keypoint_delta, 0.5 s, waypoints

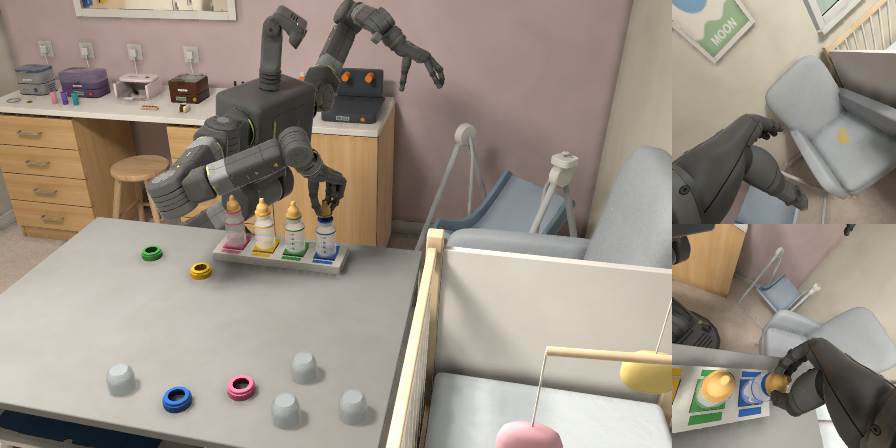R -40 683 1360, 0 100 0, 67 0 74, 23, tips 15 25 125, 24 62 126, 7 64 125, -10 42 56, -22 42 51. L 247 502 1807, 16 98 -7, -91 17 37, 96, tips 15 12 123, 21 -106 124, 4 -106 125, -13 -107 122, -28 -104 102. Base. Camera 848, -1 47 88, 100 2 0

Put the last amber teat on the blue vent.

R502514502509500512489500490t501514497i498492498m500496499r500500500l500500501
